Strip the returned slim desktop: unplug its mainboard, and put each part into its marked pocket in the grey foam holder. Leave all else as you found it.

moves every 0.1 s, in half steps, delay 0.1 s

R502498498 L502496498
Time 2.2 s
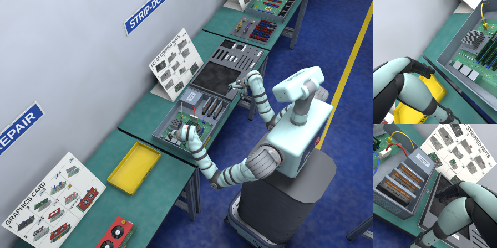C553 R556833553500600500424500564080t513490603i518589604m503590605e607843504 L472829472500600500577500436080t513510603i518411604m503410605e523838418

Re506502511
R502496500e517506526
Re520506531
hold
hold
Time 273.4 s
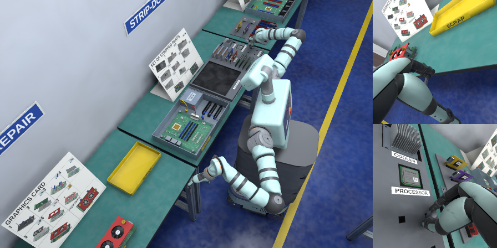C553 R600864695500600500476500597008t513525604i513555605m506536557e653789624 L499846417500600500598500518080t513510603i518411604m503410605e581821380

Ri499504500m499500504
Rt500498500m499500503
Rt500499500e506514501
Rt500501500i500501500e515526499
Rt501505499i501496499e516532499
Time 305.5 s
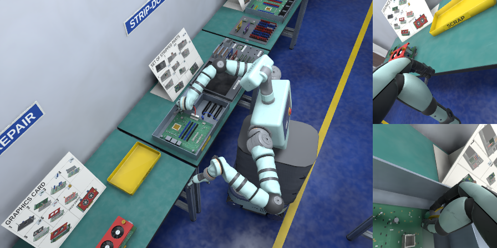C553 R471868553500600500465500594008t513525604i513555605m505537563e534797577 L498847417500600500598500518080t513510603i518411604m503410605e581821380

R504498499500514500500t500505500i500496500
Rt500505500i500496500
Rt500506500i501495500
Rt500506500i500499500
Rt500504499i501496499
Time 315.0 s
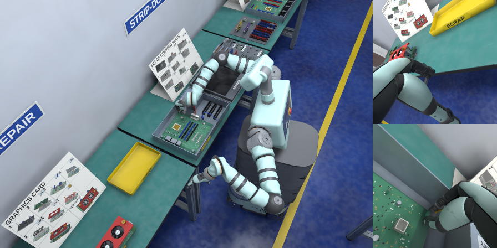C553 R471868553500600500417500556001t513530604i513550605m506537556e538793591 L499847417500600500598500518080t513510603i518411604m503410605e581821380

R504498501500402500500m500500498
R504498501498404500500
R504498501498402500500
R504498501498402500500
R502498500498404500500
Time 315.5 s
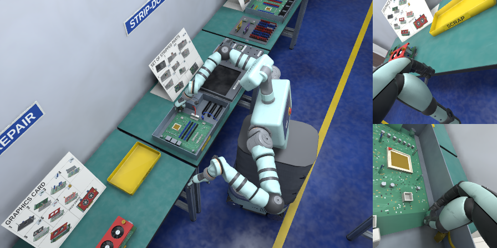C553 R472868553500600501406501467001t512530604i513551605m506537554e545800610 L498847417500600500598500518080t513510603i518411604m503410605e581821380

R502498500498404500500
R502500500498402498500
R502500500498402498500
R504498499498418500500
R504496499498442502500
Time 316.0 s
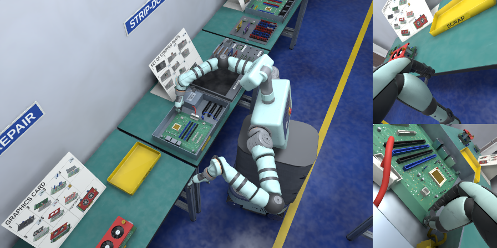C553 R471867554500600501469501405001t513530604i513550605m506537554e542818607 L498846417500600500598500518080t513510603i518411604m503410605e581821380

R504492499500468500500
R506488499502488500500e491506482
R504482501
R504474501
R504472501
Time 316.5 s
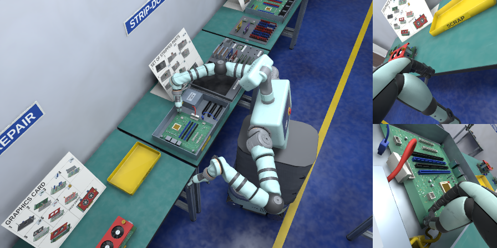C553 R471867553500600499497499400002t513529605i513549605m506537554e538821600 L498847417501600500598500518080t513510603i518411604m503410605e582821380

R504476501
R504488501t500505498i500497499m500501499
Rt500505498i500496499
R502498502t499500501i499502502m499499509
hold
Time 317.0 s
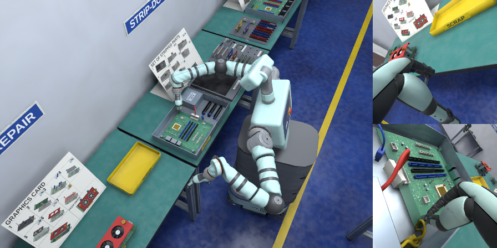C553 R472862553500600500497500400000t513535603i514544603m506538553e538819600 L498847417500600500598500518080t513510603i518411604m503410605e581821380

Ri500499501
R504496501500502500500t500492501i499507501m500500502
R504496501500510500500t500488500i499510500m500500501
R504498501500520500500t500490500i499510500
R504498501500534500500t500494500
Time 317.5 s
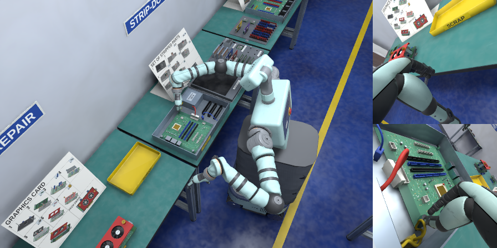C553 R471862553500600500493500400002t513528604i513550606m505536562e539819601 L498847417500600500598500518080t513510603i518411604m503410605e581821380

R502496502500548502500
R504494503500556502500
R504494501498560500500
R504496501498560500500e516464524
R504496501500560500500
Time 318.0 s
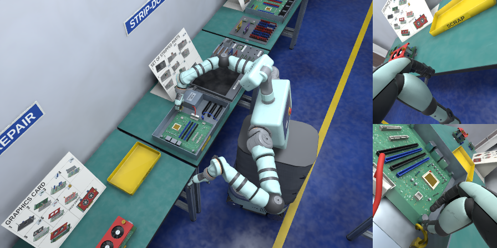C553 R471862553500600500450500413010t512523604i513556605m505536563e544816611 L499846417500600500598500518080t513510603i518411604m503410605e581821380

R504496501500562500500
R502496500500562502500
R502494500500562502500
R502494500500562500500
R502494500500562500500
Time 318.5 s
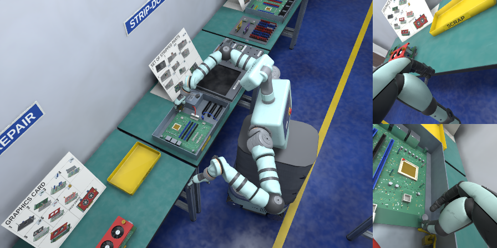C553 R472862553500600500410500456011t513523604i513556605m505536563e546802612 L498847417500600500598500518080t513510603i518411604m503410605e581821380

R504496501500562500500
R504496499500562500500
R502496500500564502500
R502496500500564500500
R502496500500562500500
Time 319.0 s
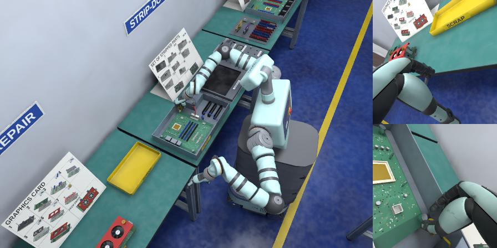C553 R472862553500600500401500513011t513523604i513556605m505536563e543795604 L498847417500600500598500518080t513510603i518411604m503410605e581821380

R502496498500562500500e480480439
R502496500500562500500
R504496501502564500500
R504496501500564500500
R504498499500562498500
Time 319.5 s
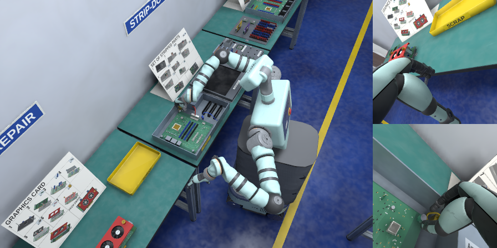C553 R471861553500600500425500567011t513523604i513556605m505536563e538789588 L498847417500600500598500518080t513510603i518411604m503410605e581821380

R504496499500560498500
R502496498500556500500
R502496500500546500500
R504496501500530500500
R504496501502516500500
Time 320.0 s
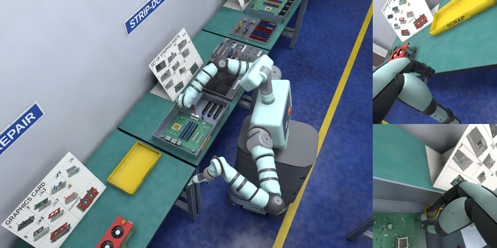C553 R471861553500600500470500595011t513523604i513556605m505536563e535791573 L498847417500600500598500518080t513510603i518411604m503410605e581821380

R504498501502506500500
R502498500500502500500
hold
hold
R504502501
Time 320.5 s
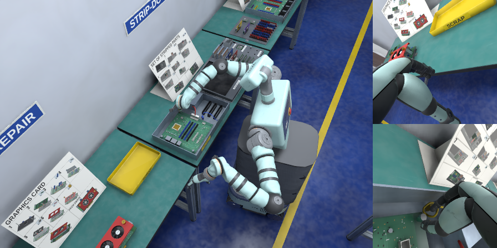C553 R471861553500600500478500597011t513523604i513556605m505536563e535792571 L499847417500600500598500518080t513510603i518411604m503410605e581821380

R502508502
R502516502
R502520500
R504518501
R504514503
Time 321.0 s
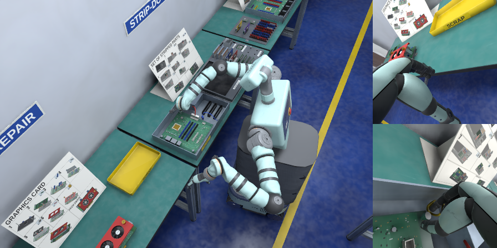C553 R471865553501600500477500597011t513523604i513556605m505536563e534794570 L498847417500600500598500518080t513510603i518411604m503410605e581821380

hold
R502500500
Rt500503500i500497500
Rt500506500i500494500
hold
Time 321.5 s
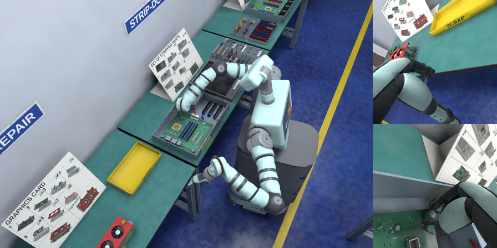C553 R471868553500600500477500597010t513523604i513555606m505536563e534796570 L499847417500600500598500518080t513510603i518411604m503410605e581821380

Rt500505500i501494500
Rt500504500i500499500
Rt500504500
Rt500503499i501493498
Rt501507498i502488497m500500498
Rt501511496i502484495m500500497
hold
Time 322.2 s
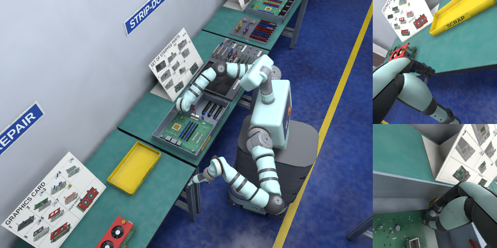C553 R471867553500600500478500597001t513529605i513551606m505536562e534796570 L498847417500600500598500518080t513510603i518411604m503410605e581821380

Rm500500497
hold
Rm500500497
R504498501
hold
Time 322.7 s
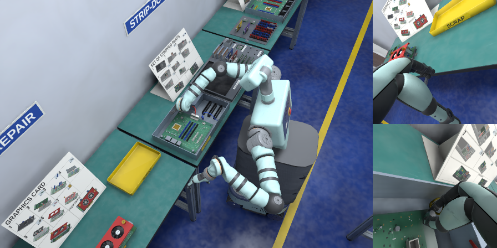C553 R471868553500600500477500597001t513530604i513550606m505536558e534796570 L498847417500600500598500518080t513510603i518411604m503410605e581821380

Rm500500497
hold
R504498501498494502500
R504498501498480502500m500501498
R502498500500460500500
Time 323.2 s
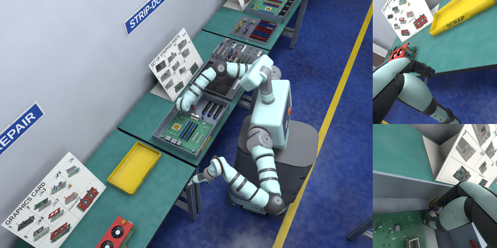C553 R471868553500600500476500597001t513530604i513550606m505537554e534795571 L498847417500600500598500518080t513510603i518411604m503410605e581821380

R502498500500432500500
R504498501500410500500
R504498501500404500500
R502498500498404500500e522516590
R502500500498402500500
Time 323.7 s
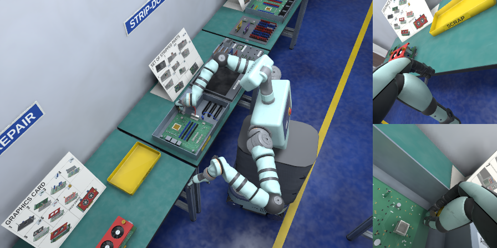C553 R471867553500600501421500561001t512530604i513550606m505538553e537793589 L499847417500600500598500518080t513510603i518411604m503410605e581821380

R504500501498402500500
R504500501498402500500e525534566
R504500501498402500500
R504498501498402500500
R502498502498404500500
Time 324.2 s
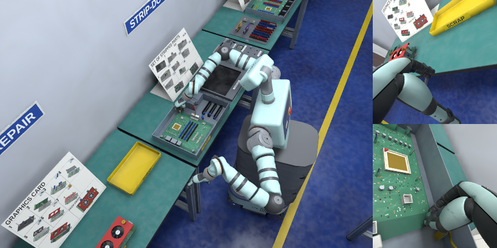C553 R472868553501600501404501473001t511530604i513550606m505538553e544800609 L498847417500600500598500518080t513510603i518411604m503410605e581821380

R500500502498404500500
R502500502498402500500
R502498500498402500500
R502498500498412500500
R504498499498436498500
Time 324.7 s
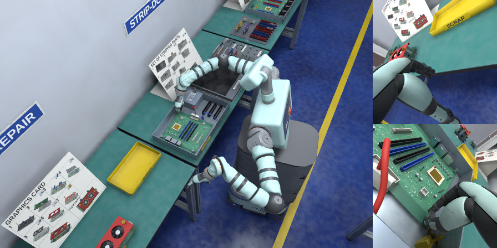C553 R471867553500600501464501407002t512529605i513549606m505538553e542818608 L499846417500600500598500518080t513510603i518411604m503410605e581821380

R504494499498460498500
R504490501500482500500
R504484501
R504480501
R504478501e497500493
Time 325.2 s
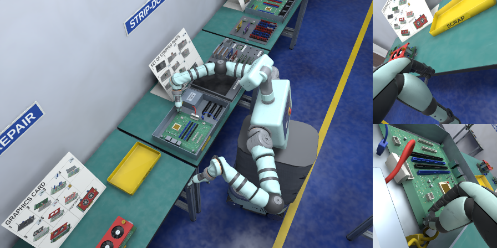C553 R471866553500600500497500400002t512528605i513548606m505538553e538820600 L498847417500600500598500518080t513510603i518411604m503410605e581821380

R504480501
R504486501
R502492502
hold
R504496501
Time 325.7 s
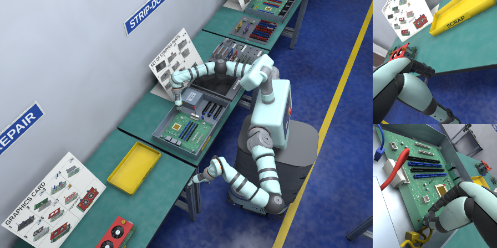C553 R471862553500600500497500400002t512528605i513548606m505538553e538819600 L499847417500600500598500518080t513510603i518411604m503410605e581821380

hold
hold
hold
R504488501500508500500
R504478501500518500500
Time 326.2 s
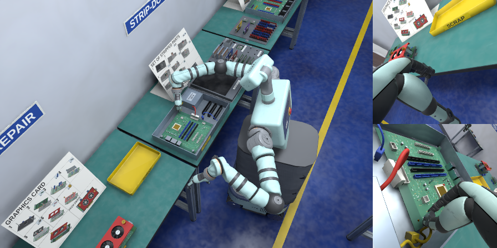C553 R471862553500600500496500400002t512528605i513548606m505538553e538819600 L498847417500600500598500518080t513510603i518411604m503410605e581821380

R503466505500532500500
R504454509500546500500
R507450516500556500500
R509452526498560500500
R516454554498558500500e544448556
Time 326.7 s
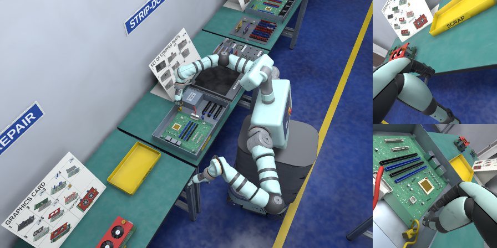C553 R472852556500600501457501410002t512528605i513548606m505538553e543813610 L499847417500600500598500518080t513510603i518411604m503410605e581821380

R521458586500554500500e557450563
R528472612500548500500
R531490627498544500500
R533498629500542500500
R537500628500540500500
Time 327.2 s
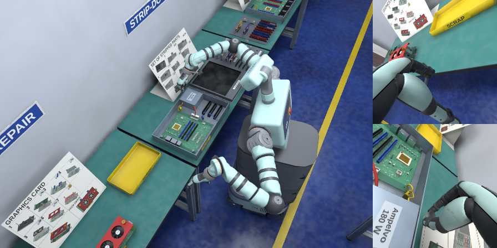C553 R478845583500600499420500440002t512528605i513548606m505538553e560803628 L499846417500600500598500518080t513510603i518411604m503410605e581821380

R544500627500540498500
R548498624500542498500e578486536
R553498621500544500500e580484530
R560498618500546500500e579486524
R566500617502546498500e578486518
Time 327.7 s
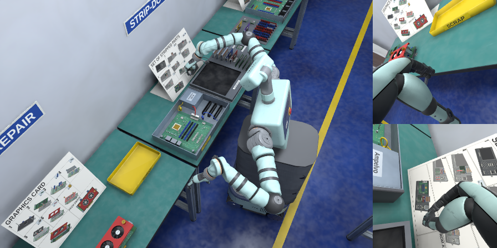C553 R491846618500600499403499477002t512528605i513548606m505538553e582799640 L499847417500600500598500518080t513510603i518411604m503410605e581821380

R571500612502546498500
R578500606500548498500
R588500600500548500500
R595500593502546500500
R601498586500546498500
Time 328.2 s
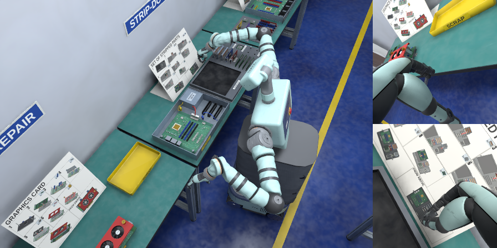C553 R512847648499600499403500523002t512528605i513548606m505538553e606796643 L499846417500600500598500518080t513510603i518411604m503410605e581821380

R607498577500546498500
R612498570500546498500
R617498565500546498500
R618500561500546498500
R620500553500544498500e574492466
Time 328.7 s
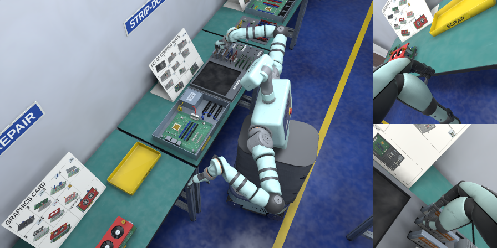C553 R543847668500600500422500562002t512528605i513548606m505538553e631792638 L499846417500600500598500518080t513510603i518411604m503410605e581821380

R623500547500542500500
R628500542500542500500
R629500540500540498500
R627500538500540498500e550490455
R620508535500540498500e543494460
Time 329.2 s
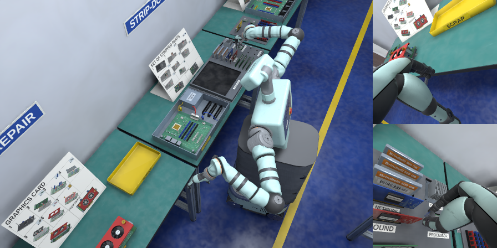C553 R577848681499600500453500588002t512528605i513548606m505538553e650788626 L499846417500600500598500518080t513510603i518411604m503410605e581821380

R592532527500530498500e525498477
R560552516498518498500e507502493
R529550508498508498500
R508534502
R502514498
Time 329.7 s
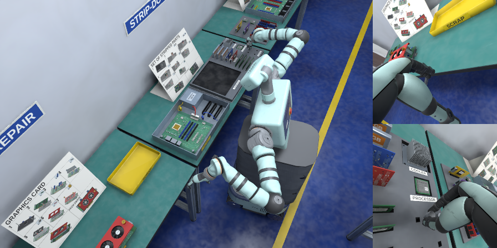C553 R595858686500600499471501596002t512528605i513548606m505538553e656788621 L499846417500600500598500518080t513510603i518411604m503410605e581821380

R500500498502500500500
hold
hold
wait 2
R500498498
hold
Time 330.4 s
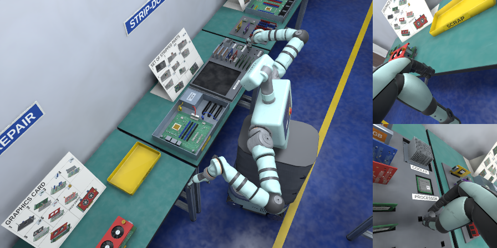C553 R595859686500600500471500596002t512528605i513548606m505538553e656788621 L499846417500600500598500518080t513510603i518411604m503410605e581821380

hold
hold
R500498498
R501502496
R503504496
R502506498
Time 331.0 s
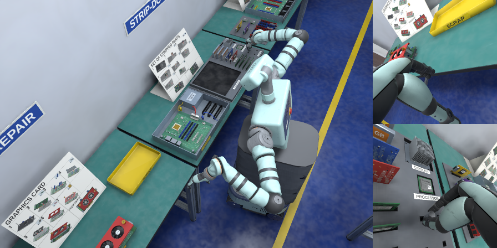C553 R594860686500600500471500596002t512528605i513548606m505538553e656788621 L499846417500600500598500518080t513510603i518411604m503410605e581821380

R502506498
R502506498
R502506498
R500508500
R500508500
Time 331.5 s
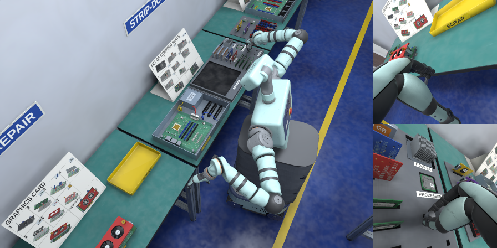C553 R594863686500600500471500596002t512528605i513548606m505538553e655788622 L499846417500600500598500518080t513510603i518411604m503410605e581821380

R502508498
R502496498
hold
hold
hold
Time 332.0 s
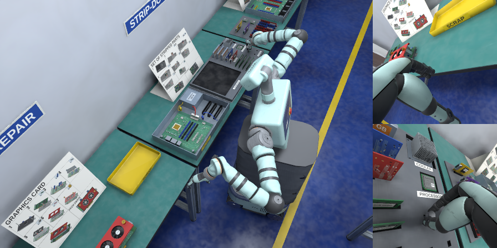C553 R594863686500600500471500596002t512529605i513549606m505538553e655788622 L499846417500600500598500518080t513510603i518411604m503410605e581821380

hold
hold
R502494498t501506498i501493498
Rt500501500i500499500
Rt500499500i500501500
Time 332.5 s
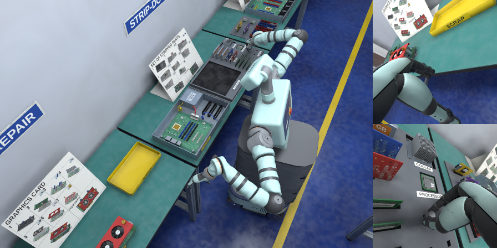C553 R594863686500600500471500596002t512528605i513549606m505538553e655788622 L499846417500600500598500518080t513510603i518411604m503410605e581821380

Rt500498500i500501500
Rt500498500i500502500
Rt500497500i499503500
Rt500494500i499507499m500500502
Rt501496500i500506499m500499506
